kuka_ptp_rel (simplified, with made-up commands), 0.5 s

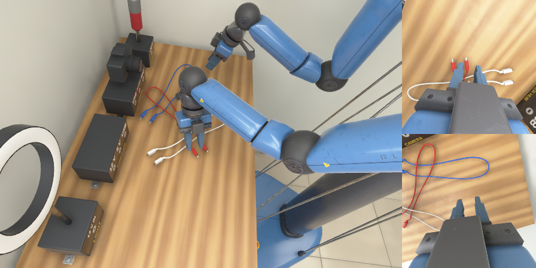R joints 16 -6 121 0 -93 -7, 448 -322 121, 35 -10 -93, -16 -99 5, 28. L joints -34 24 70 -9 -110 144, 469 -3 57, -13 27 -95, 92 39 -2, 28. Torso joints 793. Base. Camera 482 405 731, -4 -56 -83, -99 -10 11

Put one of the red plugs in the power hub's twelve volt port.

R: PTP_REL {A1 -0.14, A2 0.58, A3 -0.46, A4 -0.23, A5 -1.05, A6 -8.36}
L: PTP_REL {A1 0.24, A2 4.45, A3 -8.96, A4 1.47, A5 -0.59, A6 13.49}
